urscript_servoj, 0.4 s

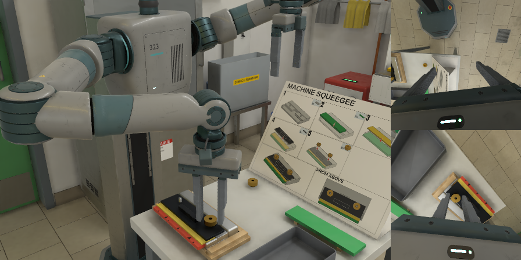R joints 88 54 -93 112 -93 86 123, 557 -298 65, 0 0 -100, -90 -43 0, 38. L joints 118 46 -91 124 -63 95 -101, 452 204 296, 0 0 -100, 0 100 0, 128. Torso joints 726. Base. Camera 1005 -836 579, -62 68 -39, 75 67 -2
servoj([1.5370, 0.9421, -1.6245, 1.9578, -1.6228, 1.4991, 2.1394]) # right
rq_move(179) # right
servoj([2.0605, 0.8067, -1.5859, 2.1611, -1.1021, 1.6605, -1.7669]) # left
rq_move(0) # left
set_torso([0.726])
set_base([0.000, 0.000, 0.0000])

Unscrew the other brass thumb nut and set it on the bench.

servoj([1.5299, 0.9410, -1.6152, 1.9572, -1.6263, 1.5050, 2.8739]) # right
set_base([0.000, 0.000, 0.0003])
